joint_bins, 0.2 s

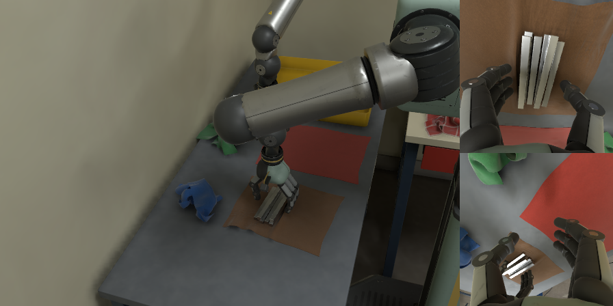R joints 93 25 -125 101 -55 -4 -61, 482 -136 113, 0 1 -100, -70 -71 -1, 60, tips 0 -39 145, 23 37 147, 0 38 147, -23 38 147. L joints 73 19 -115 98 -62 -20 -16, 404 75 33, -1 0 -100, 100 -5 -1, 81, tips 0 51 145, 23 -49 147, 0 -48 147, -23 -49 147. Torso joints 871. Base. Camera 96 1051 998, 32 -72 -61, -93 -35 -7

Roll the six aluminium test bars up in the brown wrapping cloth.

128 128 128 128 128 128 128 121 128 128 128 128 128 128 128 128 128 128 128 128 125 127 127 122 132 129 121 165 128 128 128 128 128 128 128 128 128 128 128 128 128 128 128 128
